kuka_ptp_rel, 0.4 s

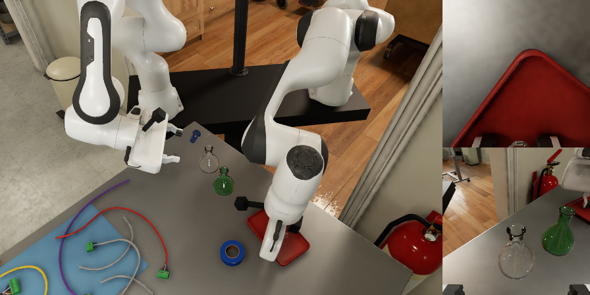R joints -8 0 -8 150 73 79 31, 461 -294 103, 13 94 -31, 99 -14 0, 80. L joints 43 57 -17 60 21 65 86, 706 -74 19, -4 -8 -100, -88 47 0, 30. Camera 1081 -265 769, -66 10 -74, 14 99 1

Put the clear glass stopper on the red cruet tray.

R: GRIP(80.0)
L: PTP_REL {A1 0.02, A2 -0.44, A3 -0.06, A4 -0.03, A5 -0.11, A6 0.46, A7 0.08}
